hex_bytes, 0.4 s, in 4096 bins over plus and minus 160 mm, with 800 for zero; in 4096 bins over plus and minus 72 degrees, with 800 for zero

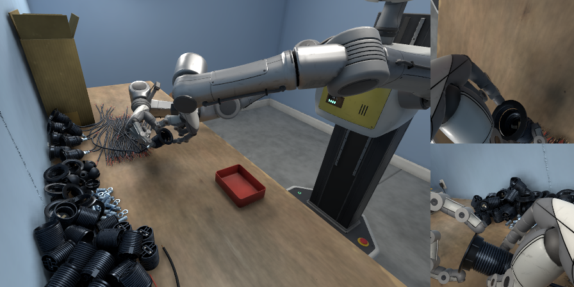R -170 375 625, 67 56 -48, -48 -16 -86, 17, tips 15 26 134, 16 71 135, 7 48 68, -11 46 60. L -131 346 615, -74 61 27, -67 -69 -28, 34, tips 13 -15 134, 16 -83 135, 7 -48 68, -11 -47 60. Camera 455, 2 51 86, 100 -4 0

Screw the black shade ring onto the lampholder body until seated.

800800800800800800FA480080080080080080080080080080080080080E7F17F98007FBCE5D1C800800800800800800800800800800800800
